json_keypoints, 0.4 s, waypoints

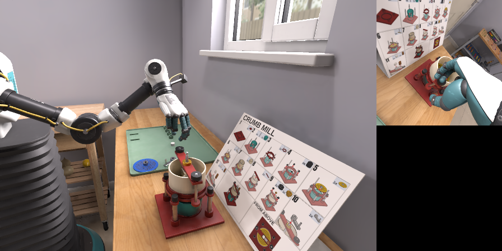R 574 -427 217, 0 0 -100, 15 -99 0, 36, tips 15 21 124, 24 73 126, 7 72 126, -10 40 66, -21 39 60. Base. Camera 298 -992 490, 45 82 -36, 88 -48 1
{"arm": {"points": [573.8, -427.5, 336.6, 569.8, -399.5, 216.7, 578.3, -454.7, 216.5], "thumb": [14.9, 21.4, 124.5], "index": [24.2, 72.6, 125.6], "middle": [6.6, 71.8, 125.7], "ring": [-9.9, 40.2, 65.8], "little": [-21.4, 38.8, 59.8]}, "base": [0.0, 0.0, 0.000]}

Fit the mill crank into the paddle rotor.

{"arm": {"points": [617.9, -299.8, 256.1, 606.3, -273.7, 136.3, 629.4, -324.9, 136.0], "thumb": [15.1, 21.7, 124.5], "index": [24.1, 72.7, 125.6], "middle": [6.6, 71.9, 125.6], "ring": [-10.1, 40.1, 65.4], "little": [-21.2, 38.7, 59.9]}, "base": [0.2, 0.0, 0.000]}
